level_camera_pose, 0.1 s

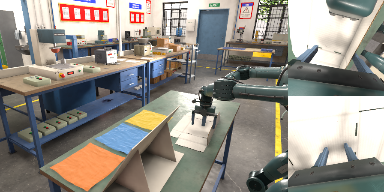R 408 606 1187, -1 100 0, 39 0 92, 50. L 359 551 1052, 0 100 0, 91 0 -41, 110. Base. Camera 621, 0 33 94, 100 -1 0
R602651547499600500539500592050 L590638513500600500591500459110 B500500500

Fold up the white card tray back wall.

R603653546499600500539501592050 L589635513500600500591500459110
